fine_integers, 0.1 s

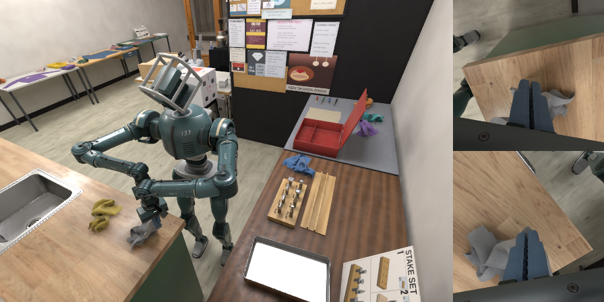R 327 -92 169, 6 -1 -100, -80 60 -5, 2. L 443 38 207, 6 -2 -100, 83 -55 7, 2. Base. Camera 844 551 1005, -74 -30 -61, -33 94 -7
32704,-9242,16880,-13912,27651,-567,219,44285,3766,20721,27200,14667,690,192,0,0,0

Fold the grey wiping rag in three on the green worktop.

32725,-9737,20278,-14800,27019,-764,416,43112,4270,23719,26551,15538,907,0,-4,4,1
